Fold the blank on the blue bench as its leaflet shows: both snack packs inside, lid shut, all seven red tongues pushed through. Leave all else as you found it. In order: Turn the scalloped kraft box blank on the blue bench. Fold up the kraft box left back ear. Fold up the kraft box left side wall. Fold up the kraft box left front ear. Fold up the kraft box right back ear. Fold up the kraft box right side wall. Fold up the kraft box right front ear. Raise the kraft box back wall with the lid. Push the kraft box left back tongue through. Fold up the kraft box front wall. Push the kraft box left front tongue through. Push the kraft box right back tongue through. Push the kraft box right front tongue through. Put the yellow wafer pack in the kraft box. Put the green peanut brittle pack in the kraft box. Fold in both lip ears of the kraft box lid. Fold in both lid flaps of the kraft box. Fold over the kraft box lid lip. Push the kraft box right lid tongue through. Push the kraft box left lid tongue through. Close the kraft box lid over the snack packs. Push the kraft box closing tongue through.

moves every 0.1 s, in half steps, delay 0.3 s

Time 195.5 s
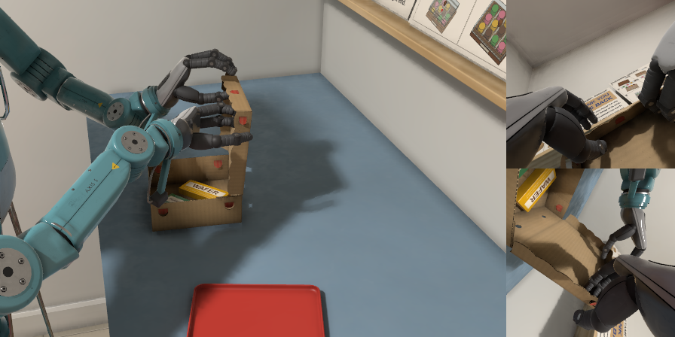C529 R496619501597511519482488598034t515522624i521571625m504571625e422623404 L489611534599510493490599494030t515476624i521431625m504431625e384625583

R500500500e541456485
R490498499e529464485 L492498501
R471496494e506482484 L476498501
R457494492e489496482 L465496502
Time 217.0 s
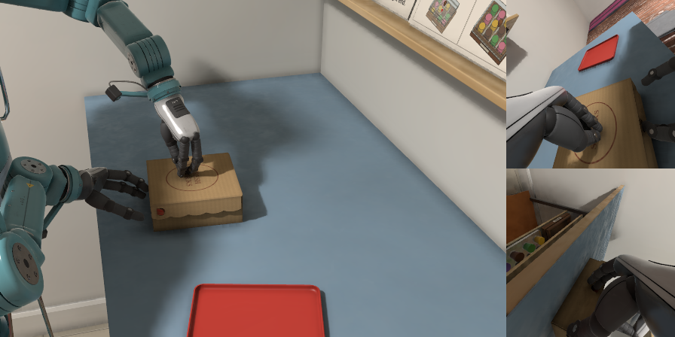C529 R447659505586550506493500600070t515504624i521589626m504590626e421625407 L467649521500600500431500573000t513458623i522448626m504447625e411586598

R495486444 L477470580499480502500i498492498m500491499
R508478426500504506500 L478470578499480502500t500502500
R518472432502510513500 L478470578500480500500t501500500m500497500
R530466449503520524500 L477470580502480501500
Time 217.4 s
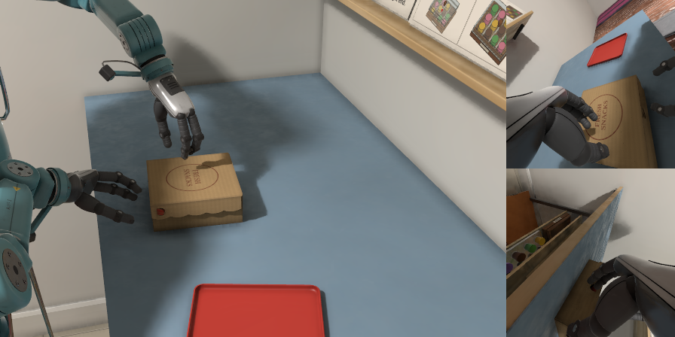C529 R444658500587549506494500600070t515504624i521589626m504590625e419625404 L463642532500600500425500566042t514483624i523424627m504427625e406581605

R538462467506530534500e530474489 L478472581502480501500
R542460475506534539500 L482478561499484502500
R542458478506534542500 L491488529
R543458477508534543500
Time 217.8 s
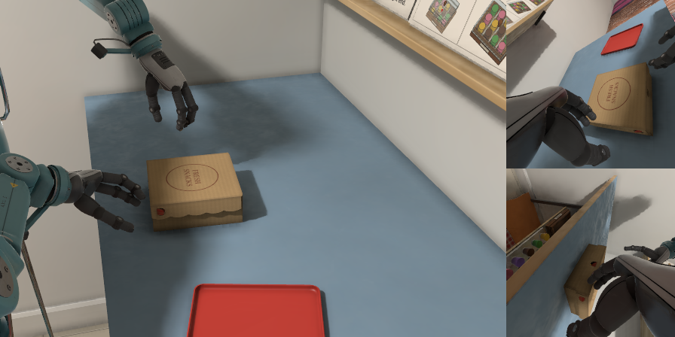C529 R448652487580560498504498600070t515504624i521589626m504590625e420617392 L458635549500600500416500554045t515483624i521423626m504423625e393577616

R545460475508536543500
R532470480504528532500
R514484493503514515500
hold
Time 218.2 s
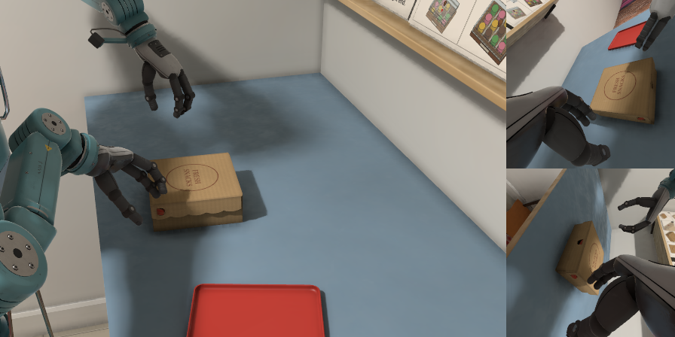C529 R457644481555582485530498595070t515504624i521589626m504590625e428612393 L456633555500600499413500549045t515483624i521423626m504423625e386574619

R500500500
hold
hold
hold
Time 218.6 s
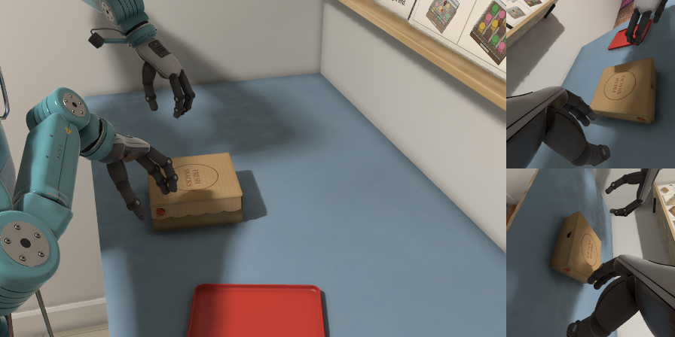C529 R459641479544588481539500592070t515504624i521589626m504590625e432610394 L456633555499600499413500549045t515483624i521423626m504423625e386574619

hold
hold
hold
hold
